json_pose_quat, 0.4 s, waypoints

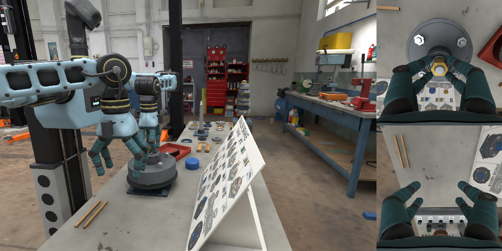R 363 -342 1044, 0 0 -100, 100 0 0, 68, tips 19 -42 131, 19 42 131, -19 42 131, -19 -42 131. L 342 -77 996, 0 0 -100, -4 100 0, 26, tips 18 21 131, 19 -21 131, -19 -21 131, -19 20 131. Base. Camera 584 -749 1258, -15 96 -25, 99 15 -1
{"right": {"position": [0.363, -0.342, 1.044], "rotation": [0.001, -0.709, -0.706, 0.000], "gripper": 0.068, "thumb": [0.019, -0.042, 0.131], "index": [0.019, 0.042, 0.131], "middle": [-0.019, 0.042, 0.131], "ring": [-0.019, -0.042, 0.131]}, "left": {"position": [0.342, -0.077, 0.996], "rotation": [0.001, 0.020, -1.000, -0.002], "gripper": 0.026, "thumb": [0.018, 0.021, 0.131], "index": [0.019, -0.021, 0.131], "middle": [-0.019, -0.021, 0.131], "ring": [-0.019, 0.020, 0.131]}, "base": [0.000, 0.000, 0.000]}

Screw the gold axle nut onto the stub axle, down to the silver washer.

{"right": {"ring": [-0.019, -0.043, 0.131]}, "left": {"position": [0.343, -0.077, 0.996], "rotation": [-0.001, 0.559, -0.829, 0.001], "gripper": 0.020, "thumb": [0.018, 0.015, 0.131], "index": [0.019, -0.016, 0.131], "middle": [-0.019, -0.016, 0.131], "ring": [-0.019, 0.015, 0.131]}}
